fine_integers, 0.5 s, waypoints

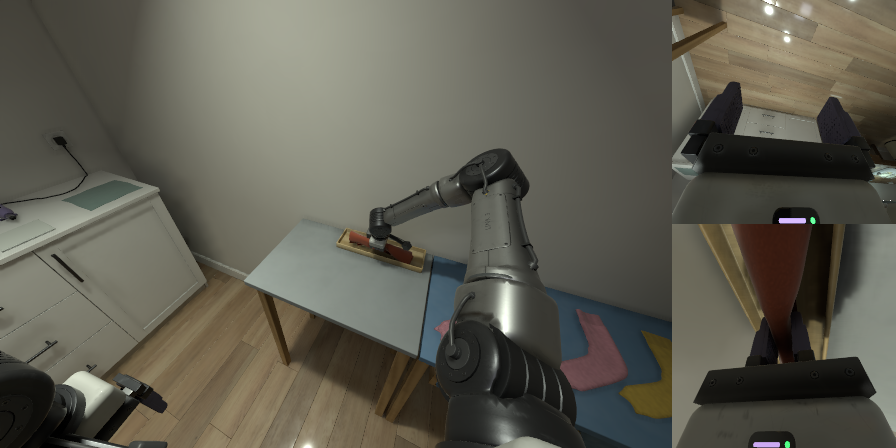R 226 -746 842, -5 -39 -92, 10 91 -40, 19. L 447 -36 1079, 0 0 -100, 0 100 0, 94. Base. Camera 187 -82 1445, 25 -75 -61, -95 -32 0
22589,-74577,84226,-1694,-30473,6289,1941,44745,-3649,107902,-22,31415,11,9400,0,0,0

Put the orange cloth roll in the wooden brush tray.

22463,-76728,83026,-1687,-30470,6313,3440,44754,-3675,107909,-24,31412,8,9400,3,38,-1
